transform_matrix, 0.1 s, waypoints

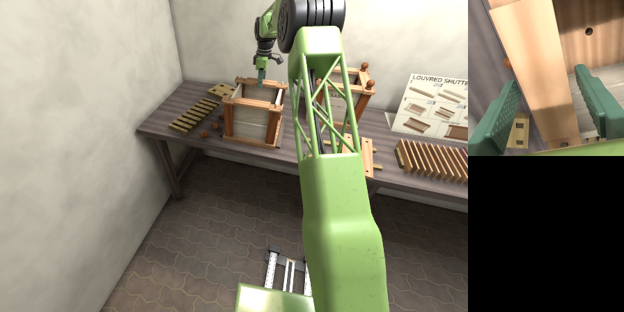R 1034 245 216, 0 0 -100, -99 12 0, 64. Base. Camera 20 208 723, 69 12 -71, 17 -99 0
matrix: -0.119 -0.993 0.001 1.034 -0.993 0.119 -0.001 0.245 0.001 -0.002 -1.000 0.216; gripper: 0.064
base: 0.000 0.000 0.000

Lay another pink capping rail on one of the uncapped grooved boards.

matrix: -0.115 -0.993 0.000 1.031 -0.993 0.115 -0.001 0.240 0.001 0.000 -1.000 0.241
